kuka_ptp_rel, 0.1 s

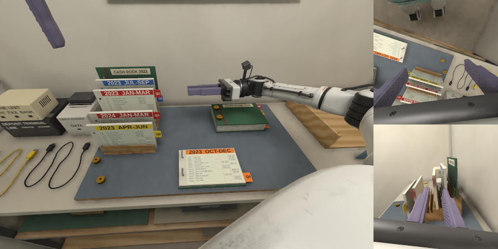R joints 63 72 -79 76 4 59 -94, 561 -299 206, 46 89 -2, 86 -45 -24, 29. L joints 158 10 -121 71 -25 104 -130, 368 63 457, 0 0 -100, 0 100 0, 128. Torso joints 380. Base. Head -30 43. Camera 142 -41 493, 63 -36 -69, -50 -87 0

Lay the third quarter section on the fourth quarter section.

R: PTP_REL {A1 0.34, A2 -3.61, A3 0.52, A4 -3.18, A5 -0.90, A6 -0.16, A7 -3.09}
L: PTP_REL {A1 0.06, A2 0.04, A3 0.01, A4 0.13, A5 0.01, A6 -0.06, A7 0.05}
